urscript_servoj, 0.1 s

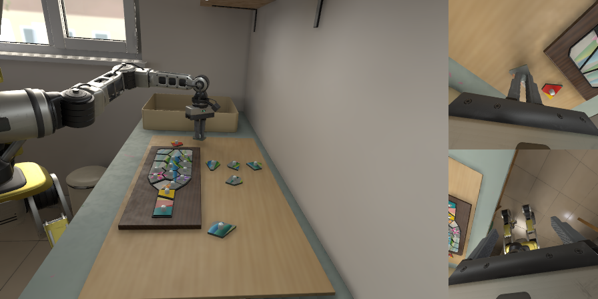R joints 155 29 -110 93 -35 103 -120, 320 -118 331, 0 0 -100, 0 -100 0, 110. L joints 75 132 -81 90 -80 88 -50, 77 662 54, 0 0 -100, -14 -99 0, 12. Torso joints 224. Base. Camera 856 -6 431, -63 67 -39, 70 71 7
servoj([2.7016, 0.5101, -1.9246, 1.6162, -0.6039, 1.8038, -2.1002]) # right
rq_move(0) # right
servoj([1.3120, 2.3021, -1.4055, 1.5693, -1.3963, 1.5390, -0.8646]) # left
rq_move(228) # left
set_torso([0.224])
set_base([0.000, 0.000, 0.0000])

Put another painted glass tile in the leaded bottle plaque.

servoj([2.7008, 0.5117, -1.9253, 1.6199, -0.6047, 1.8009, -2.0995]) # right
servoj([1.3211, 2.3202, -1.3358, 1.6972, -1.3938, 1.5959, -0.9360]) # left
rq_move(255) # left
set_base([0.000, 0.000, -0.0001])
